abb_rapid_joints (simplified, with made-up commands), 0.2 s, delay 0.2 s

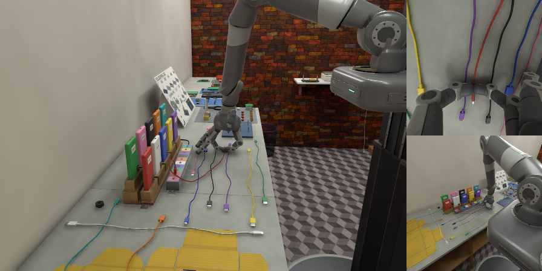R joints 19 63 -21 103 -109 -26 101, 487 -300 805, 8 0 -100, 99 -6 8, 0, tips 0 -12 158, 30 110 169, 0 7 160, -30 115 164. Torso joints 906. Base. Camera 583 951 1338, 0 -94 -34, -100 1 -1
MoveAbsJ [19.1,63.3,-20.5,103.4,-109.1,-26.2,100.8], v10, fine, tool0;
g_MoveTo 0.0;
Set_thumb [0.0,-12.0,157.6];
Set_index [30.3,110.1,168.8];
Set_middle [0.0,7.4,160.2];
Set_ring [-30.3,115.3,164.4];
Set_torso [905.9];
Set_base [0.0,0.0,0.0];

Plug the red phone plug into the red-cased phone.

MoveAbsJ [17.2,61.2,-22.4,104.5,-112.0,-27.9,105.1], v80, fine, tool0;
Set_thumb [0.0,2.0,149.6];
Set_index [30.3,109.1,169.8];
Set_middle [0.0,-15.6,144.5];
Set_ring [-30.3,102.6,172.9];
Set_torso [903.6];
Set_base [-0.2,0.0,0.0];
